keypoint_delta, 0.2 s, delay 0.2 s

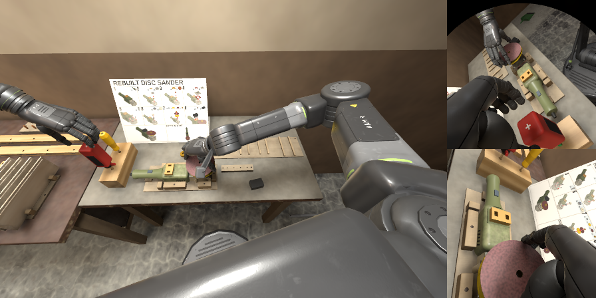R -90 511 310, 1 100 7, -88 -2 47, 96, tips 15 -17 121, 23 106 124, 4 105 123, -13 115 116, -28 113 96. L -452 389 307, 0 100 0, -100 0 5, 62, tips 15 -8 124, 21 -85 125, 4 -86 125, -12 -86 122, -28 -88 109. Base. Head -17 53. Camera 641, 0 81 59, 100 0 0

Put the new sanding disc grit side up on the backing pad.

R511502515479500473487500469t499506502i500501499m500499500r500500500l500500500 L500500500504500500495500500t500500500i500499500m500500500r500500500l500501500 B500500500
